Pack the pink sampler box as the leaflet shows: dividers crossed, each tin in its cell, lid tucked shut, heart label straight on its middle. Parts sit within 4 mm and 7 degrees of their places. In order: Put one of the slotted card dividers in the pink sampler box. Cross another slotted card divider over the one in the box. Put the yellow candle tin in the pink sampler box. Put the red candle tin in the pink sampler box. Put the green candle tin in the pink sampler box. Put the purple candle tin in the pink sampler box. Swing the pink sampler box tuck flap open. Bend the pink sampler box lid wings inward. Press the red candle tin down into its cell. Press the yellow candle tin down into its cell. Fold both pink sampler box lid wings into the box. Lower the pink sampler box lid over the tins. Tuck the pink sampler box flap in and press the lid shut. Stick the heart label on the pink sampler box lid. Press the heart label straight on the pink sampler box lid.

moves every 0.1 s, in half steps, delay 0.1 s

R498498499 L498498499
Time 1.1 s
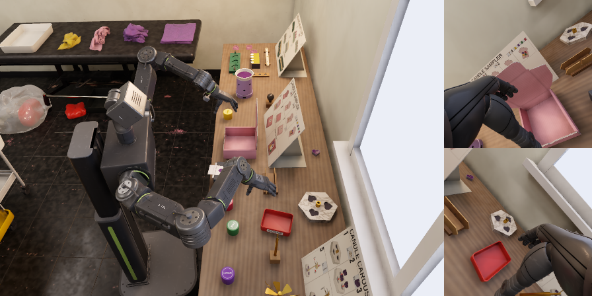C545 R528773459500600500599500512081t513490603i518589604m503590605r489590602l476588586e470723388 L494759571500600500401500488081t513510603i518411604m503410605r489410602l476412586e406708607

R498494499 L498492499
R498480499e502482501 L498478499e503480499
R498460499e502464501 L496460498e503462499
R496444498e502446501 L496444498e503446499
R496440498e500442500 L496440498e503440499
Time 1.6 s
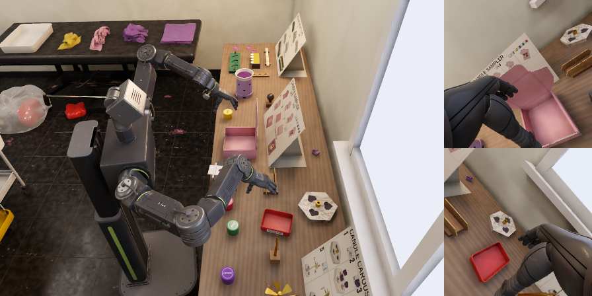C545 R528768459500600500599500512081t513490603i518589604m503590605r489590602l476588586e470719388 L494754571500600500401500488081t513510603i518411604m503410605r489410602l476412586e406703607

R496446498e502444501 L498446499e503442499
R498460499e502458501 L498462499e504456500
L498480499
hold
hold
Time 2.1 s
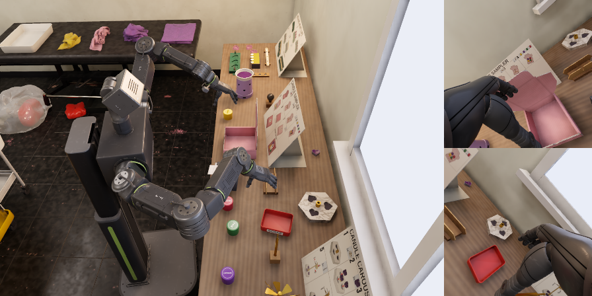C545 R528761459500600500599500512081t513490603i518589604m503590605r489590602l476588586e470711388 L494747571500600500401499488081t513510603i518411604m503410605r489410602l476412586e407696608

hold
hold
Li501500500r500507501l500501501
Lm501500500r500532497l501517506
Li502500500m502500500r501553476l505544499
Lr502547460l506553476
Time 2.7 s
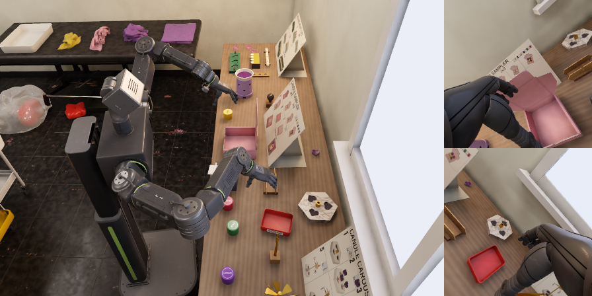C545 R528761459500600500599500512081t513490603i518589604m503590605r489590602l476588586e470711388 L494747571500600500401500488081t513510603i519411604m504410605r490443598l478431592e406696608

Lr501524458l504536460
Ll501512466
Lr500500493l500499485
Lr501500498l500500496
Lr501500498l501500498
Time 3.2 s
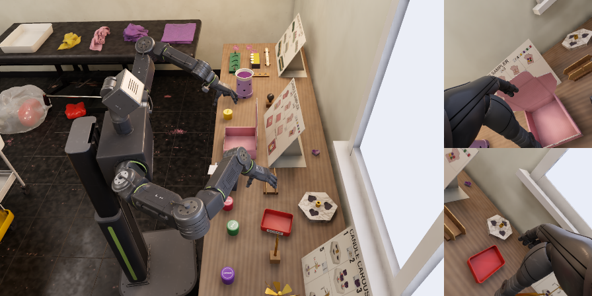C545 R528761459500600500599500512081t513490603i518589604m503590605r489590602l476588586e470711388 L494747571500600500401500488081t513511603i520411604m505410605r492467557l482467551e406696608

Ri501500500r500493501l500499501 Lr500500498
Rm501500500r500468497l501483506
Ri502500500m502500500r501447475l505456499
Rr502454458l506447476
Rr502476461l504464460
Rr501495479l502487468
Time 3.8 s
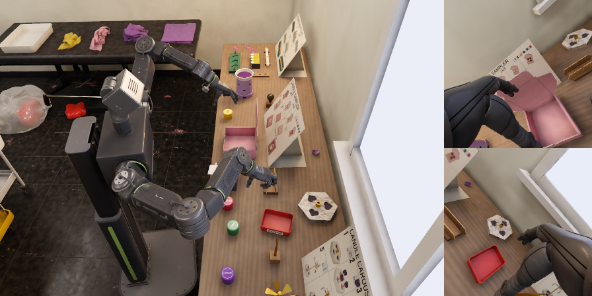C545 R528761459500600500599500512081t513490603i520589604m505590605r491534565l482532567e470711388 L494747571500600500401500488081t513511603i520411604m505410605r491467556l482467550e406696608

Rr500500491l500500486
Rr500500495l501500496
Rr500500498
Rr500500498 L496498505500498500500
Rl500500499 L495496513499496497500
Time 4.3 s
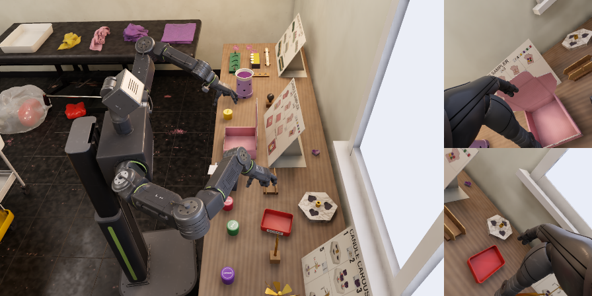C545 R528761459500600500599500512081t513489603i520589604m505590605r492533556l483532552e470711388 L494747571500600500401500488081t513511603i520411604m505410605r491467556l482467550e406696608

L492492525497492497500e481504503
L489492537497488497500e474506505
Rl500501499 L485490546495484496500e467510506
L482492553493482495500e464518509
L480492559491480496500e458526513
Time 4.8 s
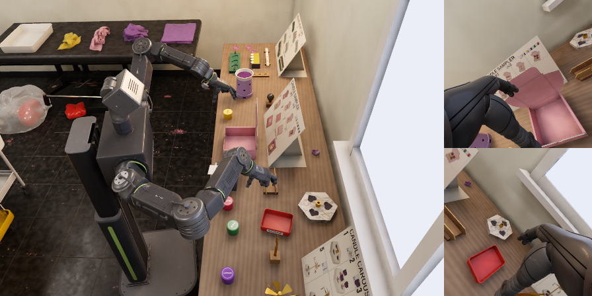C545 R528761459500600500599500512081t513489603i520589604m505590605r491533555l482533550e470711388 L493746578502600497402502479081t513511603i520411604m505410605r491467556l482467550e401698609

L478496563487480495500e455534514
L477502562485480494500e455542514
L477508555483480495500
L480514548480482496500e468560515
L485520537478484495500e474568515
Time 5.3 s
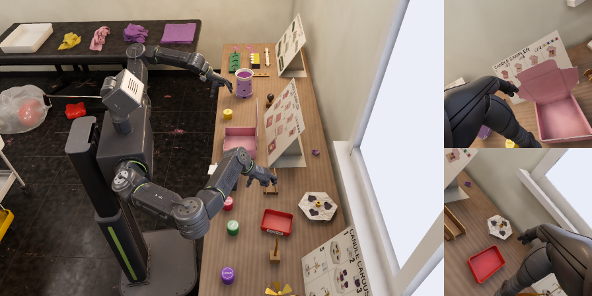C545 R528761459500600500599500512081t513489603i520589604m505590605r491533555l482533550e470711388 L489746590507599486406502466081t513511603i520411604m505410605r491467556l482467550e392708612

L493526523476490496500e485574515
L501528507476494496500e498574514
L514530488475500498500e517580516
L525526471479506498500e535574515
L534522455481510499500e550566510
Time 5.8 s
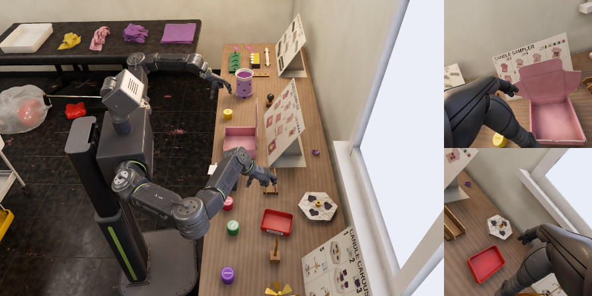C545 R528761459500600500599500512081t513489603i520589604m505590605r491533555l482533550e470711388 L490752591510595469407498462081t513511603i520411604m505410605r491467556l482467550e391722615

R499500497 L538516444487516501500e560554506
Re501498503 L542510435491518501500e570538503
Re501498503 L544500430497522501500e576522499
Re501502503 L545490428502522501500e580502496
Re501502503 L542482429508522501500e578484494
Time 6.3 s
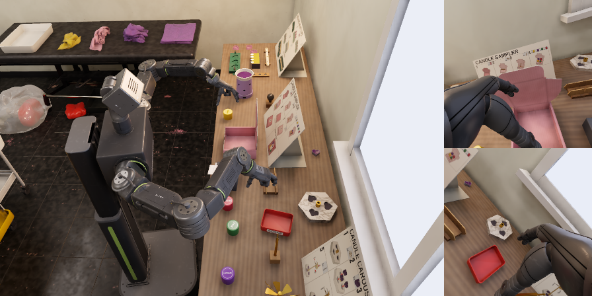C545 R528761459500600500599500512081t513489603i520589604m505590605r491533555l482533550e470711388 L499754578505593462403495475081t513511603i520411604m505410605r491467556l482467550e405730616

L538478435514520502500e572470489
L532474444519520501500e566456486
L527470455523516501500e558448485
L522466468526514500500e548440483
L517466479528510501500e537438483
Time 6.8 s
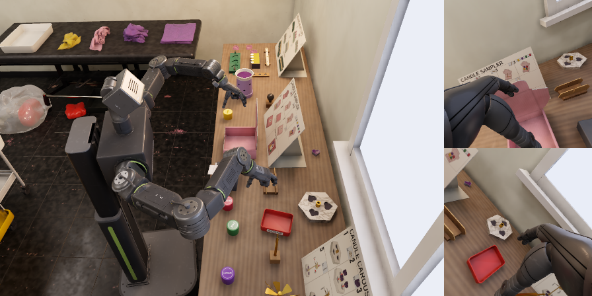C545 R528761459500600500599500512081t513489603i520589604m505590605r491533555l482533550e470711388 L506749568499597474401496487081t513511603i520411604m505410605r491467556l482467550e418722613

L513464490529506499500e527438483
L510466498526502500500e520440482
L507466505524500499500e514442482
L502468510522498500500e507446483
L500472511520498500500e504456486
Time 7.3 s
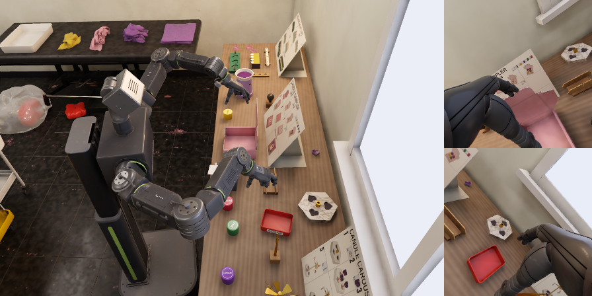C545 R528761459500600500599500512081t513489603i520589604m505590605r491533555l482533550e470711388 L508743568499600492401498489081t513511603i520411604m505410605r491467556l482467550e421710610

L498476510516498498500e501462487
L499482508512498498500e499472491
hold
hold
hold
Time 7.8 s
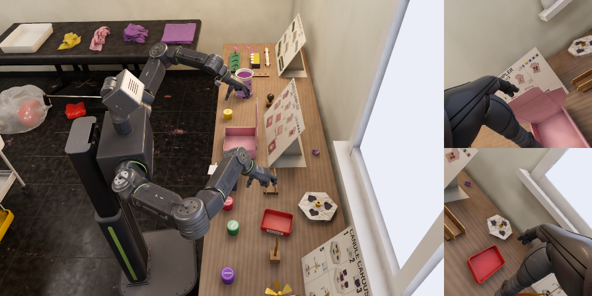C545 R528761459500600500599500512081t513489603i520589604m505590605r491533555l482533550e470711388 L508740570500600499401500488081t513511603i520411604m505410605r491467556l482467550e421704608

hold
hold
hold
L496498498
L494498498
hold
L496498498
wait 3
R494500504506502502500
R489504517516506509500
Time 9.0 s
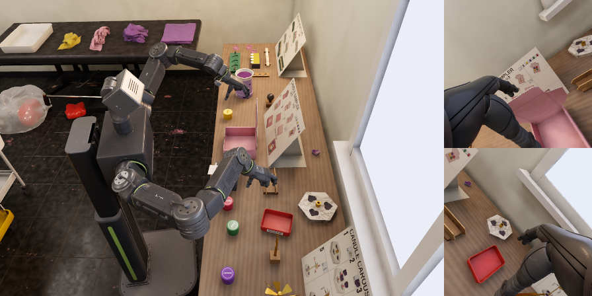C545 R528761459500600500599500512081t513489603i520589604m505590605r491533555l482533550e470711388 L508740570500600499401499488081t513511603i520411604m505410605r491467556l482467550e421704608

R480510533531514519500e503500503
R470514551548524531500e504498506
R463512569564536544500e506500507
R456502586580550557500e508506508
R455490598593564573500e508504508
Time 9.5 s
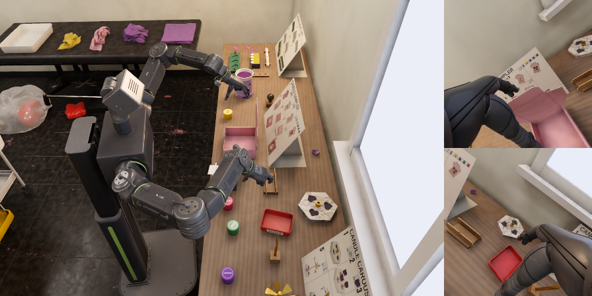C545 R523763469484594529599517500081t513489603i520589604m505590605r491533555l482533550e471711389 L508740570500600499401499488081t513511603i520411604m505410605r491467556l482467550e421704608

R461472605606580589500e508506508
R476452605614594606500e509504510
R499432597618608623500e509506510
R529418581622620639500e509506510
R562416558621630656500e512508514
